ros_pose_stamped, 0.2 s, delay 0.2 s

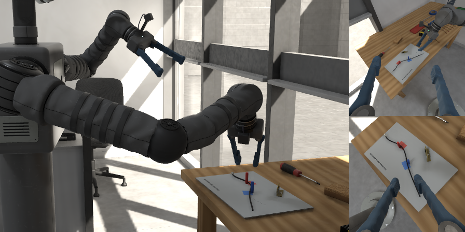R 661 6 950, 19 50 -85, 91 -41 -3, 37. L 448 242 1220, 71 -42 -56, -62 -75 -23, 124. Camera 283 -1341 1363, 11 97 -20, 99 -11 0
right_pose: {position: {x: 0.6608, y: 0.0057, z: 0.9504}, orientation: {x: -0.808, y: -0.520, z: -0.225, w: 0.163}}
right_gripper: {position: 0.0372}
left_pose: {position: {x: 0.4481, y: 0.2418, z: 1.2202}, orientation: {x: 0.811, y: -0.351, z: 0.465, w: 0.059}}
left_gripper: {position: 0.1240}

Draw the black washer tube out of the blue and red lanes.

right_pose: {position: {x: 0.6778, y: 0.0210, z: 0.8926}, orientation: {x: -0.786, y: -0.570, z: -0.195, w: 0.141}}
left_pose: {position: {x: 0.4481, y: 0.2417, z: 1.2203}, orientation: {x: 0.810, y: -0.352, z: 0.465, w: 0.060}}
